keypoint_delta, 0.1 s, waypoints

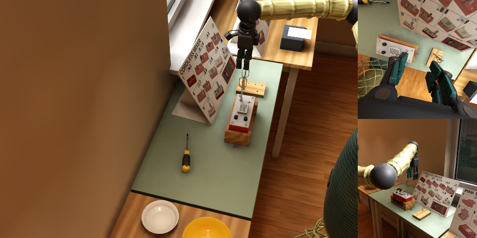R 225 1109 1317, 1 100 0, 28 0 96, 55. Base. Camera 1393, -3 74 67, 100 4 0

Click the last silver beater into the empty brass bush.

R526521562500500494502501503 B500500500
